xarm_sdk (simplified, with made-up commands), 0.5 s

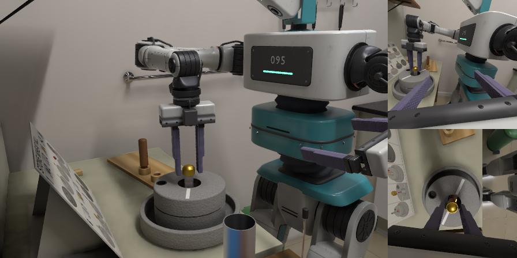R 409 -50 152, 0 0 -100, -92 39 0, 43. L 247 236 265, -25 -95 -17, -93 19 30, 128. Base. Camera 858 605 476, -56 -78 -27, -81 59 -3
right.set_servo_cartesian([408.8, -50.0, 151.9, 179.8, 0.0, -112.8])
right.set_gripper_position(287)
left.set_servo_cartesian([246.6, 236.0, 264.7, 120.1, -69.7, -43.2])
left.set_gripper_position(850)
base.move(0.0, 0.0, 0.0)

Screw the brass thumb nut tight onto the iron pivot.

right.set_servo_cartesian([408.8, -50.1, 152.0, 179.8, 0.0, -110.5])
right.set_gripper_position(261)
left.set_servo_cartesian([246.7, 236.1, 264.6, 120.1, -69.7, -43.1])
base.move(0.1, 0.0, 0.0)
